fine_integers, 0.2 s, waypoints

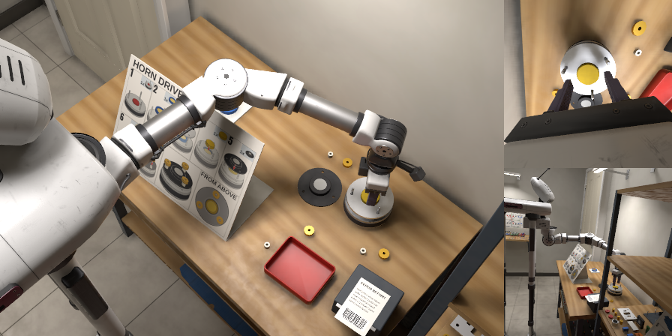R 774 -343 901, 1 0 -100, -85 -53 -1, 59. Base. Camera 62 -655 2195, 36 37 -85, 70 -72 -1
77387,-34286,90086,-27433,15158,-145,5858,0,0,0

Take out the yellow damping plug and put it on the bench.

77336,-34260,88381,-27438,15152,-152,5858,1,1,0
